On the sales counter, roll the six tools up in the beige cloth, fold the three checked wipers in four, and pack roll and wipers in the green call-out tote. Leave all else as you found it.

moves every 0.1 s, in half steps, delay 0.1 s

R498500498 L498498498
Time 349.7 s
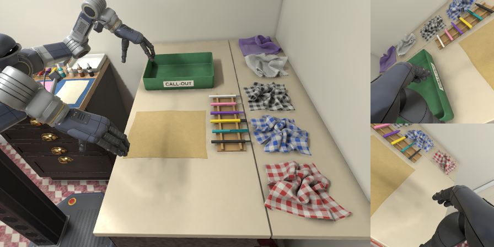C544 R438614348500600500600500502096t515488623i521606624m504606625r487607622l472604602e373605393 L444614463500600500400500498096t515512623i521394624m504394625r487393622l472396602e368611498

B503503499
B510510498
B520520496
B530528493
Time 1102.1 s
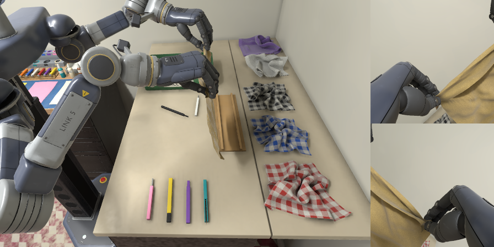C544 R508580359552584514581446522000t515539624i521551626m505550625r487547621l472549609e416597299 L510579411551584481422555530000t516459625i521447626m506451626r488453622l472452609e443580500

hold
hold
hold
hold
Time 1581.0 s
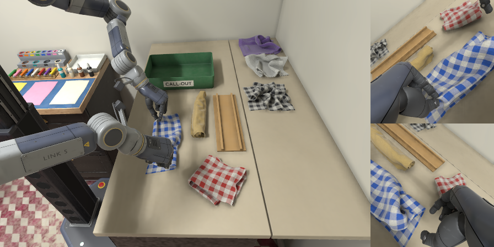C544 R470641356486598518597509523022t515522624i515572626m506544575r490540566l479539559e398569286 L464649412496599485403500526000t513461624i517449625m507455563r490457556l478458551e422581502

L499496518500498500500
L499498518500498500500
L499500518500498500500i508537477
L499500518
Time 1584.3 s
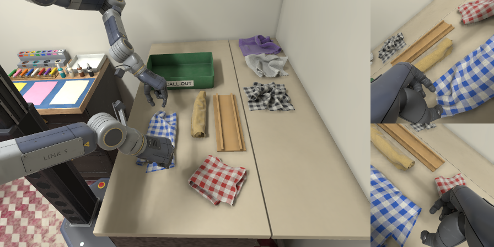C544 R470641356486598518597509524022t515522624i515572626m506544575r490540566l479539559e398569286 L463643426498599488402501518015t514474624i515431626m506457575r490460566l479461560e416575512

Lt501533499i505469498m498451547
Lt501527497i506477496m500441534
Li505488497m502455513
Lm502477500
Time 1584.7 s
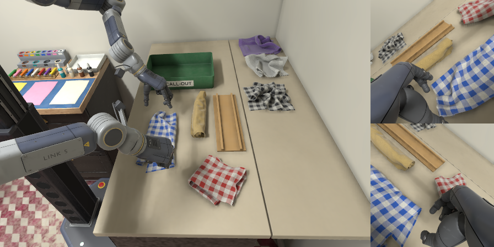C544 R470641356486598518597509524022t515522624i515572626m506544575r490540566l479539559e398569286 L463643426498599488402501518083t515506625i520400626m504416625r490460566l479461560e416575512

Lm501492499
hold
Li501500500
Rt500495501i500506501m500500505
Rt500485502i501517502m499506525
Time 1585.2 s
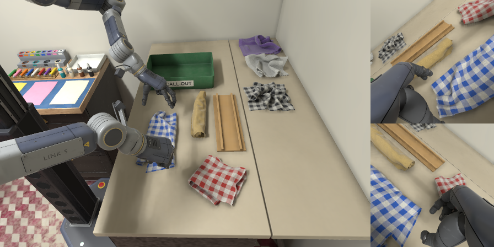C544 R470641356486598518597509524022t515522624i515572626m506544575r490540566l479539559e398569286 L463643426498599488402501518096t515512623i523394624m506393625r490460566l479461560e416575512

Rt500474501i503526500m498531545
Rt500472498i505524498m500556544
Rt500480497i504516497m503552526
Ri503509498m501531507
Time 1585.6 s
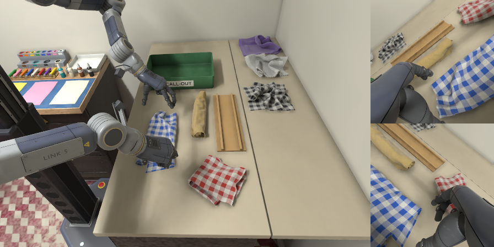C544 R470641356486598518597509524070t515498626i519597626m506569619r490540566l479539559e398569286 L463643426498599488402501518096t515512623i524395625m506393625r490460566l479461560e416575512

Ri504504499m501515500
hold
Rt500504501i502493501m500495499 Lt500496501i500505500m500506500
R494500504500502500500t500511501i500486501m500490499 Lt500489501i500512500m500513500
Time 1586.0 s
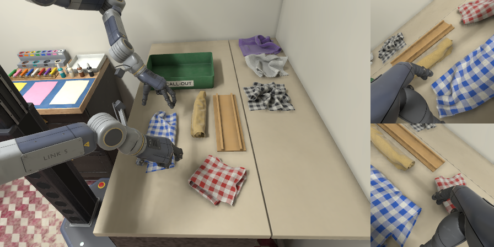C544 R470641356486598518597509524096t515488623i523605624m507604626r490540566l479539559e398569286 L463643426498599488402501518096t515512623i524395625m506393625r490460566l479461560e416575512

R492502506500504498500t500515501i500486500m500489499 Lt500488501i500511500m500513500
R488502510t500513500i500489500m500488500 L496500502t500487500i500507499m500513500
R484502511498504498500t500511500i500488500m500487500e494512504 L496502502t500488500i500508499m500512500
R481504513498506496500t500513500i500487500m500488500e492518506 Lt500487500i500512500m500512500
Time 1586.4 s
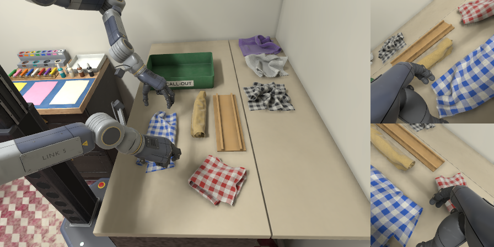C544 R469641357488598518597508522074t515502624i524590625m507592625r490540566l479539559e396571287 L463643426498599488402501518077t515500624i524408625m506407625r490460566l479461560e416575512

R481504515498506496500t500513500i500488500m500488500e488524508 L498502502t500486500i500512500m500512500
R481504515496506496500t500511500i500489500m500488500e488524508 L498502500t500488500i500512500m500512500
R481504515498506496500t500510500i500495500m500494500 L498502500t500490500i500510500m500510500
R481504515498506496500t500502500i500495500m500495500 L496502502502500500500t500497500i500503500m500502500l500500499
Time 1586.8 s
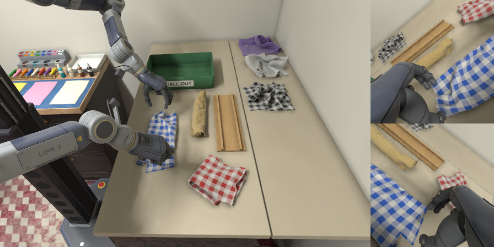C544 R465642361492598516598506516042t515518624i524574625m507574625r490540566l479539559e392577288 L463644426498599488402501518044t515482624i524423625m506424625r490460566l479461560e416576512

R479504515498506496500t500503500i500498500 L496502502t501484497i499509499m500508498r500500498l500500498
R479504515498506498500t501502500i500498500 L496502500t500501500i500501500m500501500r500500501l501500500
R481504515496506498500t501515497i499493498m499493498r500500498l500500498 L498502502t501488497i499508498m500508498r500500499l501500499
R481504515496506496500t500505499i500497499m500498499r500500499l500499500 L498502502t499505501i501499500m500498501r500500501l500500501
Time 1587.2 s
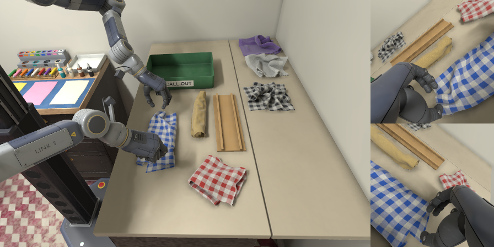C544 R461643364495599515599503512034t515522624i524571625m507571625r490540566l479539559e389583291 L463645426498599489402500518029t516474623i523430625m506430624r490460565l479461559e416576511

R481504515498506496500t500499500i500501500m500500501r500500501 L498502502
R481504513498506496500r500500501l500500501 L498502500l500500501
R481504515498506496500m500502501 L498502500
R481504515498506498500 L498502502
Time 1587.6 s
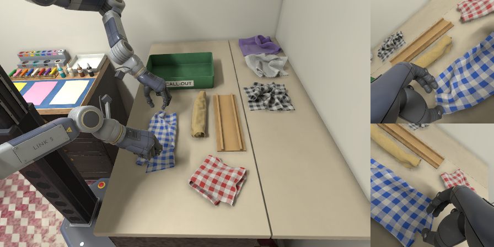C544 R458644366498599514600501507030t515525624i523569625m506570625r490540566l479539559e386587293 L463645427498599489402500518032t515476624i524430625m506429625r490460566l478461559e416576511

R481504513498506498500 L498502502
R481504515498506496500 L498502500502500500500
R481504515496506496500 L498502500
R483506513498504498500 L498502502
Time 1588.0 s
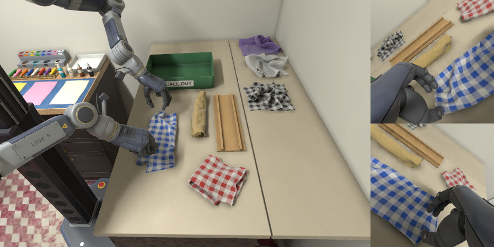C544 R455645370501599512600498503033t515523624i523570625m506571625r490540566l478539559e383592297 L463646427498599489402500518033t515477624i524429625m506429625r490460566l479461560e416577511

R486508511498504498500 L498504502
R488510508 L498508500
R488512506 L496510500
R490514504 L496512500
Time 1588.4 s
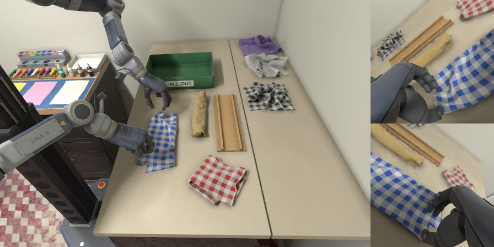C544 R452647372503599511600497500033t515523624i523570625m506571625r490540566l478539559e381595299 L463647427498599490402500518033t515477624i524429625m506429625r490460566l479461560e416577511

R492516504 L498514500
R492516504 L498514500
R492514504 L498512500
R494514502 L498512500
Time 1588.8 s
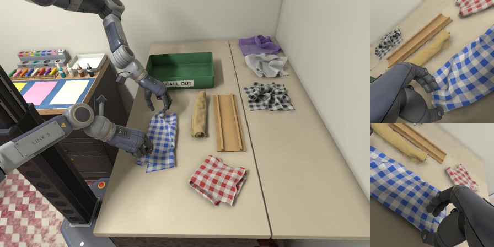C544 R450651373503599511600497500033t515523624i523570625m506571625r490540566l478539559e380596300 L463651427498599490402500518033t515477624i524429625m506429625r490460566l479461560e415579510

R496512502 L498512500
R496512500 L498510500
R498510500 L498508500
R498510500 L498510500
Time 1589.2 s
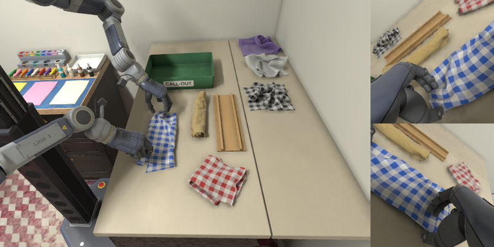C544 R450654373503599511600497500033t515523624i523570625m506571625r490540566l478539559e380596301 L463653427498599490402500518033t515477624i524429625m506429625r490460566l479461560e414581510

R498510500 L498510500
R498510500 L498510500e506498498
R498508500 L498508500e506498498
R498506500 L498504500
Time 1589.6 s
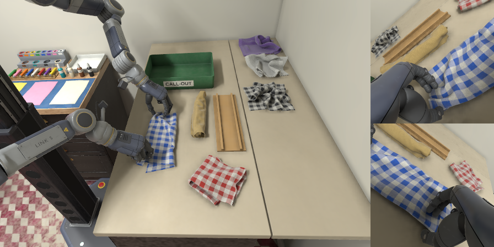C544 R450657373503599511600497500033t515523624i523570625m506571625r490540566l478539559e379597301 L463656427498599490402500518033t515477624i524429625m506429625r490460566l479461560e414581509

L498502500
R498500500
R498500500
L498500500
hold
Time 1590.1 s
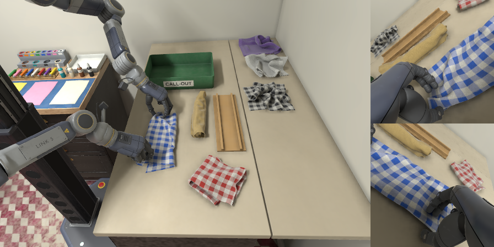C544 R450657373503599511600497500033t515523624i523570625m506571625r490540566l478539559e379597301 L463657427498599490402500518033t515477624i524429625m506429625r490460566l479461560e414582509

Li499499501
hold
R498502500
R498504500
R498504500
hold
R498506500 L498500500i501500500
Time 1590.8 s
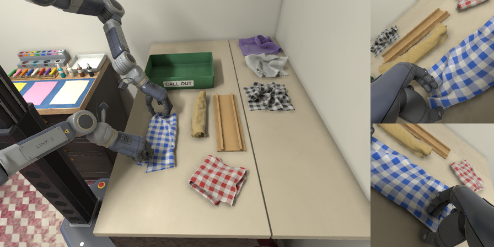C544 R450658373504599511600496500032t515523624i523570625m506570625r490540566l478539559e379597301 L463657427498599490402500518034t515477624i523429626m506429625r490460566l479461560e414582509

Rm500501501
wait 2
Rt500504501i500496501m500496501 Lt500496500i500507499m500504500
Rt500504500i500496500
Rt500505500i500495500m500495500 Lt500496500m500505500
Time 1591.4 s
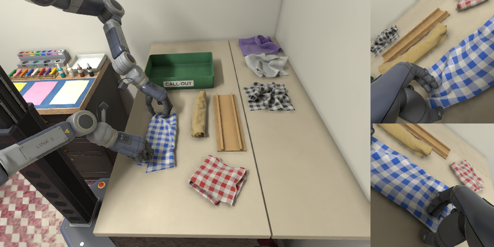C544 R450657373504599511600496500032t515523624i523570625m506570625r490540566l478539559e379597301 L463657427498599490402500518033t515477624i524430626m506429625r490460566l479461560e414582509

Rt500506500i500494500m500495500 Lt500496500i500505500m500505500
Rt500505500m500495500
Rt500505500i500495500m500496500 Lt500496500i500504500m500505500
R498506498t501506499i500494499m500496500 Lt500496500i500505500m500505500
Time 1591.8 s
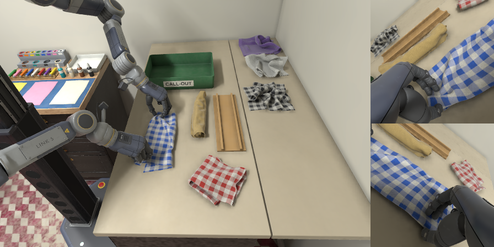C544 R450657374503599511600497500022t514526625i524563626m506563625r490540566l478539559e379597301 L463657427498599490402500518021t515472624i524437625m506435625r490460566l479461560e414582509

Rt501507500i500494500m500496501 Lm500505500
Ri500495500m500496501 Lt500496500i500505500m500505500
Rt500505500i500495500m500496501 Lt500496500i500505500m500505500
Rt500507500i500494500m500496501 Lt500496500i500505500m500505500
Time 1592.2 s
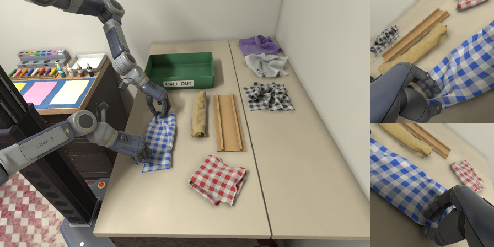C544 R450657374503599511600497500011t515532625i524557626m506558625r490540566l478539559e380597301 L463657427498599490402500518012t515468624i524442625m506441625r490460566l479461560e414582509

Rt500507499i500494500m500495500 Lt500495500i499505500m500505500
Rt500507499i500494499m500495500 Lt500494500i499506500m500505500
Rt499508499i500494498m500501500 Lt500493499i499506499m500506499
Rt500508498i499496499m500498499 Lt500492499i500507498m500506499
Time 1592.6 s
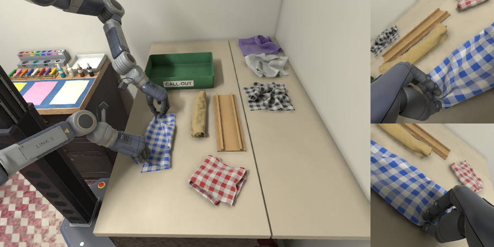C544 R450657374504599511600496500003t516535625i524552626m506554625r490540566l478539559e379597301 L463657427498599490402500518005t515466625i524447626m506446626r490460566l479461560e414582509

Rt500515495i498493497m499495497r500500498l501500498 Lt500492499m500506499
Rt501521492i496490496m499490496r500500497 Lt500493498i499503499m500502499
Rl501500497 Lt501486496i497506498m499506497r500500498l500500498
Rr500500497 Lt502479492i496510496m499509495r500500497
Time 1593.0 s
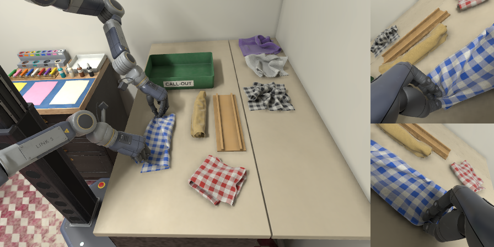C544 R450657374504599511600496500000t516536625i524550625m506554625r490540564l479539558e379597301 L463657427498599490402500518000t515465626i525450626m507449626r490460566l479461560e414582509

Rr500500497l501500498 Lt502477492i496511496m499510495l501500497
Rl501500498 Lm499510495r500500497l501499497
Rr500500497l500500498 Lr500500497
Rl500500498 Ll500500498
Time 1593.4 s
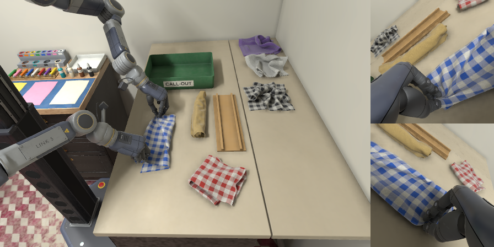C544 R450657374504599511600496500000t516536625i523550626m506553625r490540561l479539555e379597301 L463657427498599490402500518000t515464626i523450626m506449626r490460562l479460556e414582509

Rr500501497l500500498 Lr500500497l500500498
Rr500501497l500501498 Ll500500498
Lr500499497l500499498
Rr500501498l500501499 Ll500499498
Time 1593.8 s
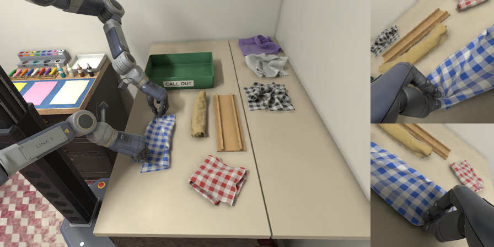C544 R450657374504599511600496500000t516536625i523550626m506553625r490541558l479540552e379597301 L463657427498599490402500518000t514464626i523450626m506449626r490460559l479460554e414582509

Rl500501499 Lr500499498l500499498
Rr500501499
Rr499501499l500501499 Lr499499499l500499499
Rr499502499
Lr499499499
Lr500498499
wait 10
R498504498 L498498500
R498502498 L498496500
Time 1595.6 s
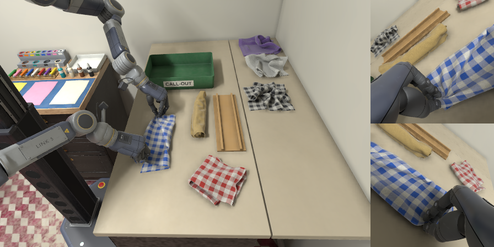C544 R450657374504599511600496500000t515536625i523550626m506553625r490543556l478542551e379597301 L463657427498599490402500518000t514464626i523450626m506449626r490457556l478458551e414582509

R498498498 L500494500
R498492498 L500490500i498511496
R498488498 L498488500
R500486498t501516495i498493498m500495498 L498488500
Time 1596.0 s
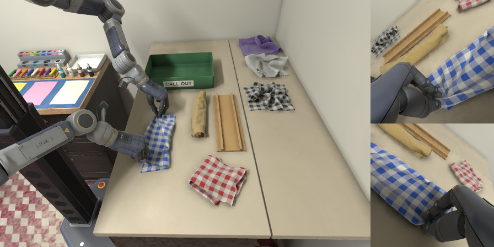C544 R450657373503599511600497500000t515536625i523550626m506553625r490543556l478542551e380597301 L463655427498599490402500518000t514464626i523451625m506449626r490457556l478458551e414581509

R502484500t500511496i499495498m500497498 L500488500m499511494
R504484500 L500486500
R506484498i499495498r500500501 L502484500498498498500
R508482498502498500500l501500501 L504484498
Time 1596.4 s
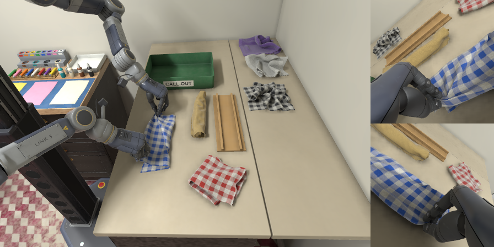C544 R451653373503599511600497500000t515536625i523549625m506553625r490543556l478542551e380597301 L463653427498599490402500518000t515464626i525452625m504451625r490457556l478458551e415580510

R510480498 L504484498498498498500m501508496
R510480498 L502482498498498498500
R510482498500498500500 L502484498498498498500
R510484498 L502486498498498498500
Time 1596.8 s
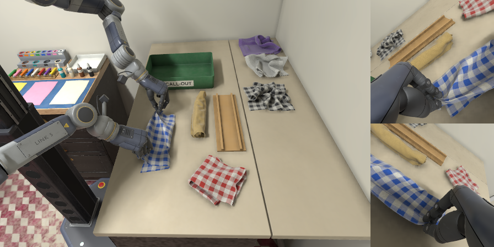C544 R453649373503599512600497501000t515535625i523548625m506553625r490543557l478542551e382596300 L464649427500599488401502516000t515464626i525452625m505451625r490457556l478458551e414579510

R506488498 L502488500
R502492498 L502492500500498498500
hold
R498498500
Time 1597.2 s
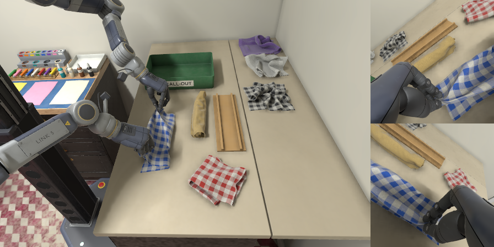C544 R455647372503599512600497501000t515535625i523548625m506553625r490543557l478542552e383595300 L465647426501599487401503515000t515464626i525452625m505451625r490457556l478458551e414579510

hold
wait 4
R500496500 L498494500
R504492500 L500490500
R508486500502500498500 L504484500
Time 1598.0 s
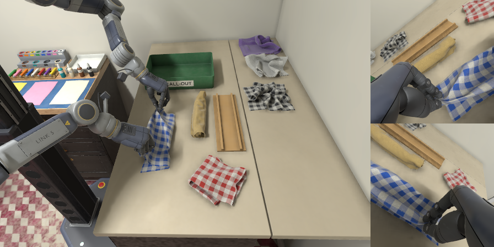C544 R455646372503599512600497501000t515535625i523548625m506553625r490543557l478542552e384595300 L465646426502599487401503515000t515464626i525452625m505451625r490457556l478458551e414579510

R510480498 L508478500e512486500
R514474499500500498500 L510472498498498498500e514482503
R518470499500500498500 L512468498e512484500
R522464499 L514462499500498498500e514482501
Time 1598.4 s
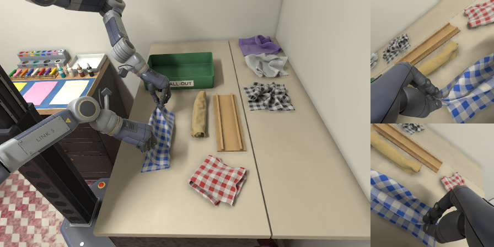C544 R459641372504599513600496501000t515535625i523548625m506553625r490543557l478542552e386594300 L468641426502599487401504514000t515464626i525452625m505451625r490457556l478458551e417576511

R524460499500500496500 L516456499498498498500
R524460499502500496500 L518454499498498498500
R524458499502500496500 L516454499500498498500
R526458499 L516454499500498496500
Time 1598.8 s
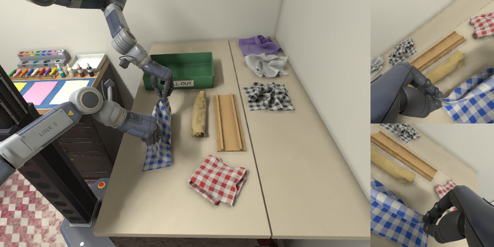C544 R465633372506599513600494501000t515535625i523548625m506553625r490543557l478542552e391593300 L472631426504599486401506512000t515464626i525452625m505451625r490457556l478458551e420571511

R526458497500500496500e532484497 L516454499498498496500e516474501
R524458497e532482495 L518454499
R524456499502500498500e530482497 L518454499500498498500
R522456499502500498500e530482499 L518454497
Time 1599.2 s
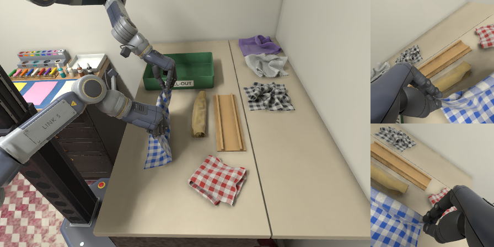C544 R470624372508599514600492501000t515535625i523548625m506553625r490543557l478542552e396590299 L476622425506599485401508511000t515464626i525452625m505451625r490457556l478458551e422567511

R522456497500500496500 L518452497498500498500
R520456497 L518452499
R520456497500500498500 L516454499500500498500
R520456497 L516454497500498496500
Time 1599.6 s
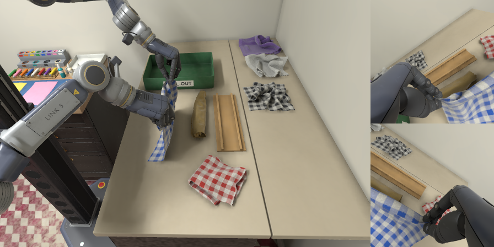C544 R476615371510599514600490501000t515535625i523548625m506553625r490543557l478542552e403586299 L480612425507599485401509511000t515464626i525452625m505451625r490457556l478458551e425561511

R520456497500502498500 L518454497
R520454497500502496500e530472497 L518454497500500498500e512470496
R522454497500500496500 L516454499e512470496
R520456497 L516454499498500498500e510474494
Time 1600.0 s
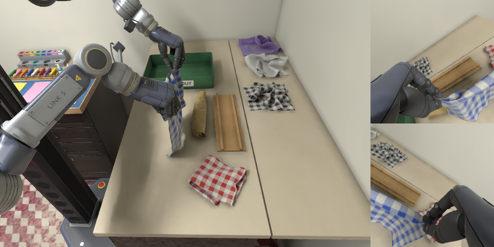C544 R481605371511598514599488501000t515535625i523548625m506553625r490543557l478542552e409581299 L485602424509598485401511510000t515464626i525452625m505451625r490457556l478458551e428556510

R518456499500500498500 L516456499498500496500e510474492
R518460499 L514460499
R516466499500500498500 L512464498
R512472496 L510470498500500498500
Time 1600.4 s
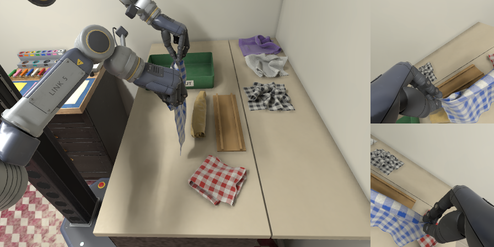C544 R486596370513598514599487501000t515535625i523548625m506553625r490543557l478542552e415575299 L489593424511598484401512510000t515464626i525452625m505451625r490457556l478458551e430550509

R508476498500500498500 L508476498
R504482498 L504482498
R502488498 L502488500
hold
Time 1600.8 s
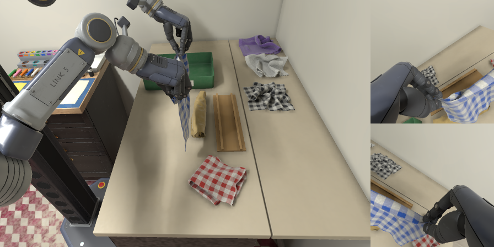C544 R489590370514598514599486501000t515535625i523548625m506553625r490543557l478542552e417572299 L492587423512598484401513510000t515464626i525452625m505451625r490457556l478458551e432547508

hold
hold
hold
hold
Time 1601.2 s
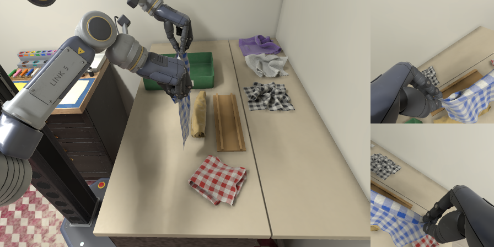C544 R489590370514598514599486501000t515535625i523548625m506553625r490543557l478542552e417572299 L492587423512598484401513510000t515464626i525452625m505451625r490457556l478458551e432547508

hold
hold
hold
hold
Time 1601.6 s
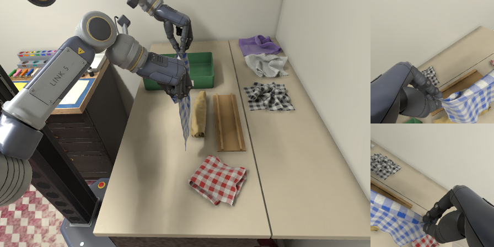C544 R489590370514598514599486501000t515535625i523548625m506553625r490543557l478542552e417572299 L492587423512598484401513510000t515464626i525452625m505451625r490457556l478458551e432547508

hold
hold
hold
hold
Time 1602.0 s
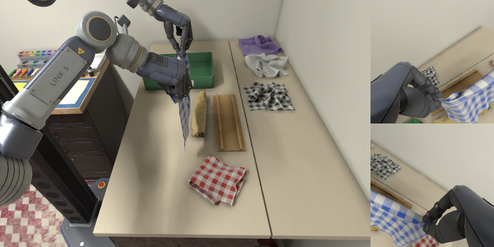C544 R489590370514598514599486501000t515535625i523548625m506553625r490543557l478542552e417572299 L492587423512598484401513510000t515464626i525452625m505451625r490457556l478458551e432547508

hold
R498502500 L498502500
R498506500 L498506502
R498510498500500502500 L498510504500500502500
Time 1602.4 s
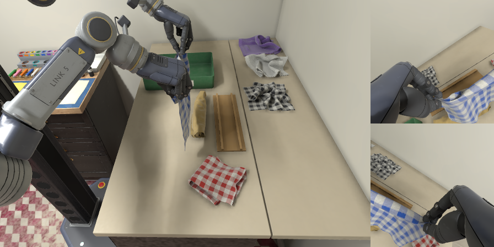C544 R489590370514598514599486501000t515535625i523548625m506553625r490543557l478542552e417572299 L492587423512598484401513510000t515464626i525452625m505451625r490457556l478458551e432548508

R498514496 L500514504
R498518496500500504500 L498520504502500502500
R496522494500500504500 L494522506502500504500
R492522496500500504500 L490522506500500504500e496502504
